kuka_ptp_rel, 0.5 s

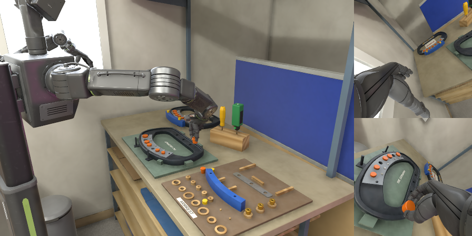R joints 94 54 -123 77 -39 42 107, 556 -294 118, 1 0 -100, 42 91 0, 22, tips 13 21 105, 20 55 105, 5 55 106, -9 36 47, -18 35 43. L joints -67 78 94 128 86 -81 27, 383 400 368, 0 0 -100, -100 0 0, 81, tips 13 10 103, 18 -89 104, 3 -90 105, -11 -90 102, -24 -88 86. Torso joints 771. Base. Camera -247 -1087 609, 62 71 -33, 74 -67 -2

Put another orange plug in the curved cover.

R: PTP_REL {A1 -1.49, A2 -7.47, A3 2.87, A4 1.70, A5 -1.22, A6 6.69, A7 -8.04}
R: GRIP(6.9)
R: SET_thumb({thumb_x 0.0, thumb_y -1.0, thumb_z 0.0})
R: SET_index({index_x -0.4, index_y 1.4, index_z 0.1})
R: SET_little({little_x -0.4, little_y 0.0, little_z 1.0})
